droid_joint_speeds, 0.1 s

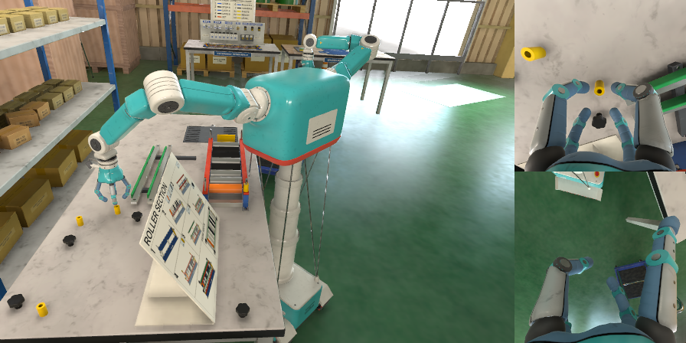R joints 58 118 -43 131 -62 87 -113, 276 -422 1140, 1 0 -100, 84 -54 1, 32, tips 0 -23 123, 92 0 112, 0 23 123, -94 0 111. L joints 34 113 -80 91 -62 48 -46, 236 687 917, 0 0 -100, 91 -41 0, 45, tips 0 29 123, 29 0 123, 0 -29 123, -30 0 123. Torso joints 497. Base. Camera -747 1056 1586, 58 -65 -49, -72 -69 6

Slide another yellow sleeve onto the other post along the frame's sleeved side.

[0.00, 0.00, 0.00, 0.00, 0.00, 0.00, 0.00, 0.74, 0.000, 0.000, 0.000, 0.000, 0.000, 0.000, 0.000, 0.000, 0.000, 0.000, 0.000, 0.000, -0.11, -0.13, -0.08, -0.04, 0.00, -0.20, -0.02, 0.64, 0.000, 0.000, 0.000, 0.000, 0.000, 0.000, 0.000, 0.000, 0.000, 0.000, 0.000, 0.000, 0.000, 0.000, 0.000, 0.00]
